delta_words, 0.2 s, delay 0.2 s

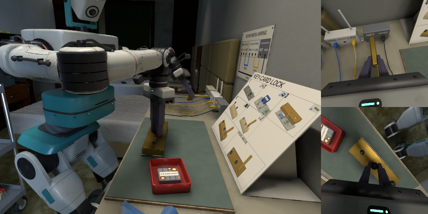R -3 287 627, 0 100 0, -56 0 83, 25. L 185 240 1005, 57 82 -5, -9 0 -100, 21. Base. Camera 344, 1 30 95, 100 -4 0

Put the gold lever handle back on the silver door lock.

R right 0 cw 45 close 10 L right 0 tipaway 0 close 10 B500500500
